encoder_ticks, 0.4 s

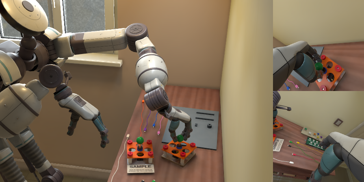R joints 83 65 -29 126 -113 99 -135, 618 -331 319, 0 0 -100, 100 0 0, 119, tips 21 -14 152, 30 130 154, 6 130 155. L joints 126 23 -114 87 68 -89 119, 841 100 111, 1 2 -100, -60 -80 -2, 25, tips 22 -37 152, 34 -83 155, 8 -82 154. Torso joints 463. Base. Camera 1216 -1279 1059, -35 82 -45, 92 40 1
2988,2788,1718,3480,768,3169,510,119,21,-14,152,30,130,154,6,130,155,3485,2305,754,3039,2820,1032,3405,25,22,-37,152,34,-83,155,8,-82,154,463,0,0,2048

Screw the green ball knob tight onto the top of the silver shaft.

2985,2788,1716,3480,766,3168,510,119,21,-14,152,30,130,154,6,130,155,3500,2423,740,3144,2722,1328,3024,10,24,-56,146,33,-73,151,9,-71,150,465,0,0,2048
